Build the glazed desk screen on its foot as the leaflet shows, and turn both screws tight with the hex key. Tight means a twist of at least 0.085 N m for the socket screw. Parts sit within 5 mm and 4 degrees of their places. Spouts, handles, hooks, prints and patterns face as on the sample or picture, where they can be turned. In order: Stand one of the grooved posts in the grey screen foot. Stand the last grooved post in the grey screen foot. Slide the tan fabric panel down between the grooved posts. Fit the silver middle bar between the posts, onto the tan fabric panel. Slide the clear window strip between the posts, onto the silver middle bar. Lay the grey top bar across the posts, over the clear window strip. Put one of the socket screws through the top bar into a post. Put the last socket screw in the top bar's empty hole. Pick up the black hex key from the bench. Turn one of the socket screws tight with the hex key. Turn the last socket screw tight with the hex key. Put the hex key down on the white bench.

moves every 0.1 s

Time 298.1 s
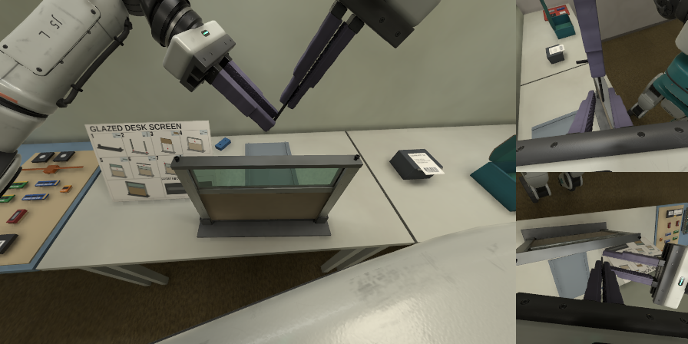C550 R507539322455589504412455516004e606490289 L502549322573567487485497401027e413537277 E480550

L500500500499500500500 E446500
hold
hold
hold
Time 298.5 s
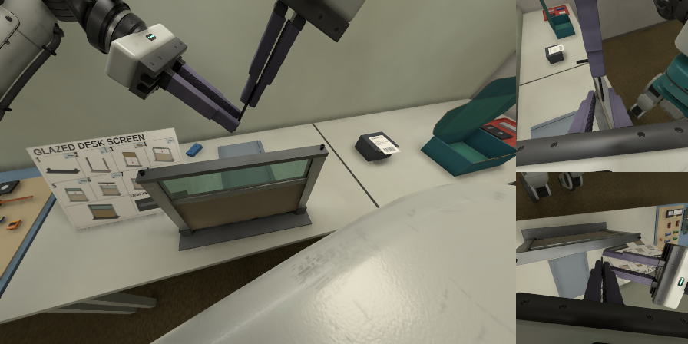C550 R496539322454589498411455505004e597490302 L490549322574567496498496400027e408537265 E472550

hold
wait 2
L496496500
L491491500
L483485501
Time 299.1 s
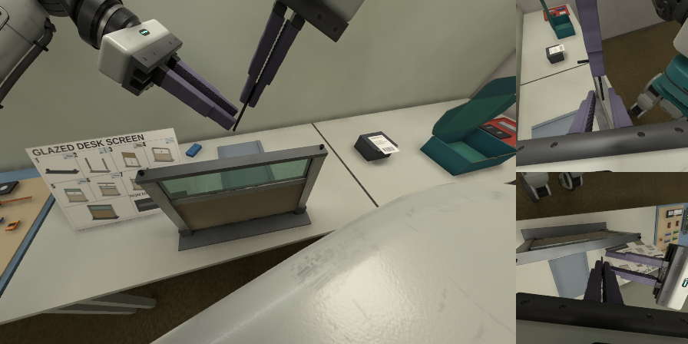C550 R495539322454589498411455504004e597490302 L488547322574567496498496400027e407536265 E472550

L477481501
L472480499501499501500
R501500500 L468484496502497502500
R506500500500500498500 L463492490503494505500
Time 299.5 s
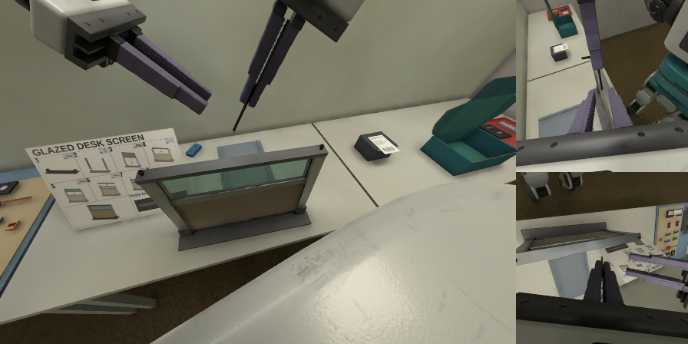C550 R495539322454589498411454504004e597490302 L476539321573568499500498400027e403531261 E472550

R514500501500499496500 L457502484504492508500e466496470
R525500502501498492500 L453509479505490510500
R536501504501498488500 L452512477506488510500
R543501505502497486500e506503497 L452513476506488511500
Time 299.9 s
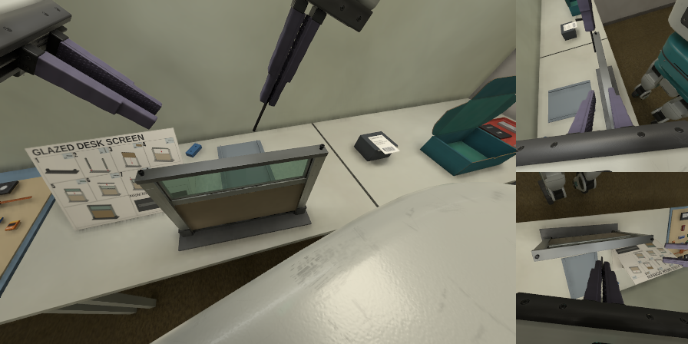C550 R506539323465594498406465502004e599491301 L456542313562577516516507402027e387531245 E472550

R547501505502497484500 L451513476506488511500
R549502505501497483500 L451513477506488511500
R549501506501497484500 L450513476506488511500
R543501505502497486500 L450512476506488511500
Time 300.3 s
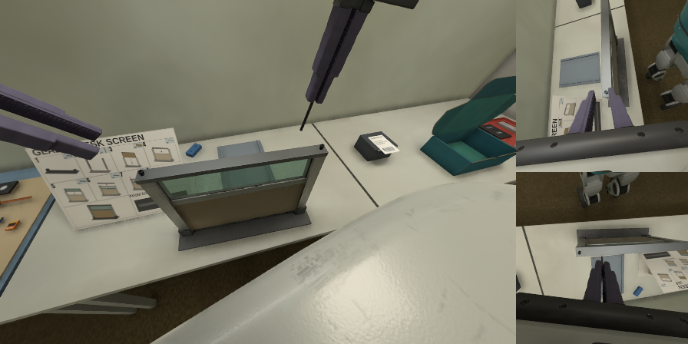C550 R527539325487599498401487497004e603493299 L434547302544583534532521408027e376533223 E472550

R536503504502498487500 L450511476506488511500
R524503503501498491500 L450512476505488511500
R513502502500499495500 L450512475505488511500
R506502501 L450511475506488511500
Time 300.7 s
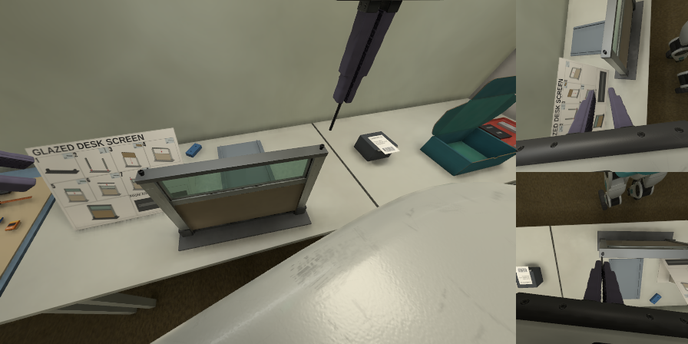C550 R538541327500600500400500494004e604493298 L411553291522585549544536418027e372535200 E472550

L450510475506488510500
L449510475506488510500
L449511475506488511500
L452510475506488511500
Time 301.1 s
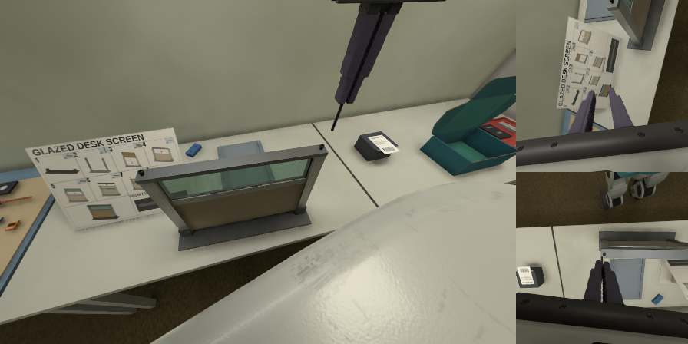C550 R539541327500600500400500494004e605494298 L389557280498581559551552431027e376536174 E472550

L456508477505489509500
L467506483504492507500
L479504489502494505500
L490502495
